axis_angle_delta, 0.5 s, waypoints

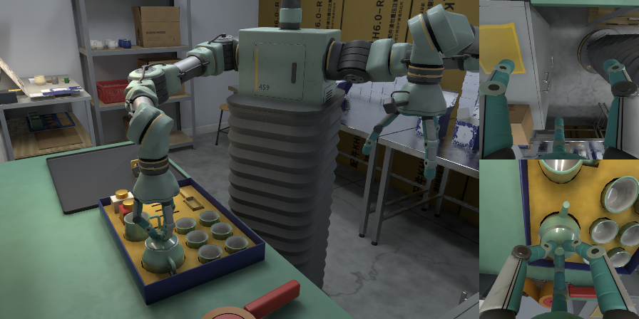R 619 -51 997, 1 1 -100, -60 80 0, 12, tips 0 -13 146, 12 8 146, -13 9 146. L 375 405 1181, 0 0 -100, 0 -100 0, 142, tips 0 82 147, 71 -41 147, -71 -41 147. Base. Camera 1157 428 1456, -82 -43 -38, -47 88 0

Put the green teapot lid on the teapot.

right position: 0.0 0.0 -0.1; gripper: 2.3; thumb: 0.0 -0.5 0.1; index: 0.5 0.2 0.0; middle: -0.5 0.3 0.0
left position: 0.0 0.0 0.0; rotation: 0.98 -0.14 0.15 0.1
base: 0.0 0.0 0.0
